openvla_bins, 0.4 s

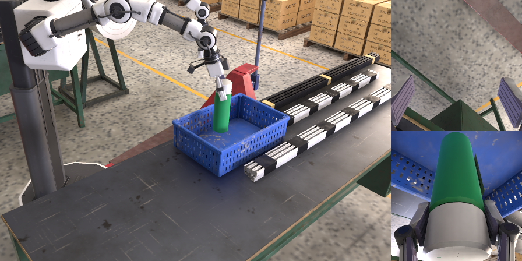R 105 -140 1486, 30 83 46, 16 -52 84, 61. L 26 -386 2021, -3 85 53, 6 -53 85, 96. Camera 1739, 3 -85 -53

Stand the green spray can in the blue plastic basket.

131 161 154 128 128 128 135 128 128 128 128 128 128 255
